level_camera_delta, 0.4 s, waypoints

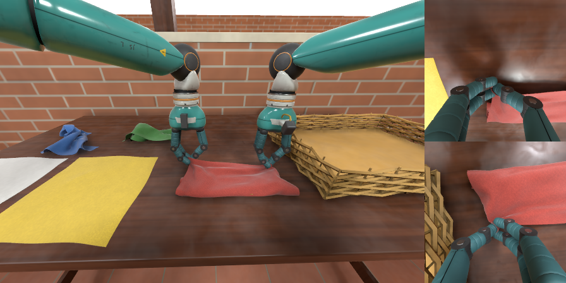R 156 232 316, -1 100 -10, -100 0 4, 0, tips 0 -5 146, 12 5 148, -12 2 146. L -62 232 327, 0 100 -9, 100 0 -4, 0, tips 0 5 143, 12 -5 145, -12 -6 145. Base. Head 0 29. Camera 260, 0 48 88, 100 0 0

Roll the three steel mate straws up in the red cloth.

R501504501501500500500t500515493i500486493m500490495 L500503500500500500500t500494497i500506498m500506497 B500500500
